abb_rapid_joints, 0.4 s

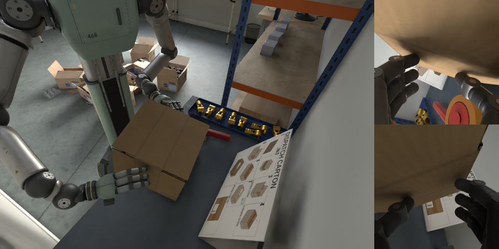R joints 35 43 -52 70 -33 45 52, 609 -129 153, 29 95 -9, 38 -3 92, 56, tips 0 -41 145, 23 33 147, 0 33 147, -23 33 147. L joints -18 28 -59 119 63 -1 25, 421 125 155, 100 0 -9, -8 -38 -92, 50, tips 0 35 145, 23 -31 147, 0 -33 147, -23 -33 147. Torso joints 805. Base. Camera 957 -220 776, -55 43 -72, 59 81 4
T_ROB_R: MoveAbsJ [34.9,42.7,-52.5,70.1,-32.7,45.2,52.4], vmax, fine, tool0;
T_ROB_R: g_MoveTo 56.1;
T_ROB_R: Set_thumb [0.0,-40.6,144.9];
T_ROB_R: Set_index [23.0,32.8,146.6];
T_ROB_R: Set_middle [0.0,33.2,146.6];
T_ROB_R: Set_ring [-23.0,33.2,146.6];
T_ROB_L: MoveAbsJ [-18.1,28.0,-59.3,118.7,63.1,-1.0,25.1], vmax, fine, tool0;
T_ROB_L: g_MoveTo 49.8;
T_ROB_L: Set_thumb [0.0,34.9,145.1];
T_ROB_L: Set_index [23.0,-31.4,146.6];
T_ROB_L: Set_middle [0.0,-32.6,146.7];
T_ROB_L: Set_ring [-23.0,-32.6,146.7];
Set_torso [805.2];
Set_base [0.0,0.0,0.0];

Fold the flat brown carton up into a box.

T_ROB_R: MoveAbsJ [26.2,51.4,-42.0,91.1,-33.0,24.0,71.5], vmax, fine, tool0;
T_ROB_R: g_MoveTo 54.1;
T_ROB_R: Set_thumb [0.0,-38.0,146.1];
T_ROB_R: Set_index [23.0,33.2,146.4];
T_ROB_R: Set_middle [0.0,33.2,147.1];
T_ROB_R: Set_ring [-23.0,33.2,147.1];
T_ROB_L: MoveAbsJ [-12.9,40.4,-54.8,131.5,49.5,-24.5,38.6], vmax, fine, tool0;
T_ROB_L: g_MoveTo 55.8;
T_ROB_L: Set_thumb [0.0,40.2,145.9];
T_ROB_L: Set_index [23.0,-32.4,146.6];
T_ROB_L: Set_middle [0.0,-33.3,147.0];
T_ROB_L: Set_ring [-23.0,-33.3,147.0];
Set_base [0.0,0.1,0.0];
